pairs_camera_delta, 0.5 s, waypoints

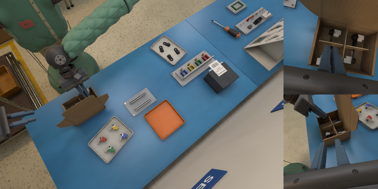R -440 87 638, 75 -19 63, 47 83 -31, 20. L -263 2 754, 29 70 65, -80 55 -23, 4. Base. Camera 1692, 3 -36 -93

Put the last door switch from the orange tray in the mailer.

R: position x=+1 y=+0 z=+0 rotation rx=-0.1 ry=-0.1 rz=+0.0 | L: position x=+3 y=+24 z=+45 rotation rx=-0.4 ry=-0.3 rz=+0.0 grip=-4 | base forward=+0 left=-1 turn_left=+0.0
